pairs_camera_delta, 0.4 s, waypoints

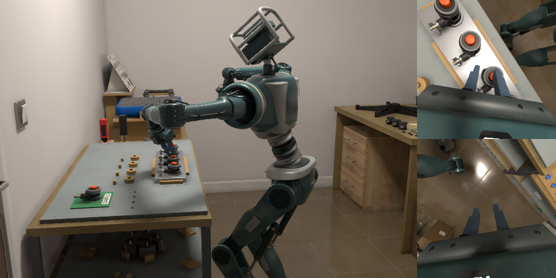R 111 -135 2264, 2 97 24, -88 -10 47, 31. L -163 52 1835, 33 75 58, 77 14 -62, 31. Base. Camera 585, -2 -97 -24

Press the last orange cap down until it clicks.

R: position x=+0 y=+0 z=+0 | L: position x=+1 y=+7 z=+3 rotation rx=-0.1 ry=+0.0 rz=+0.0 grip=+1 | base forward=+0 left=+0 turn_left=+0.0
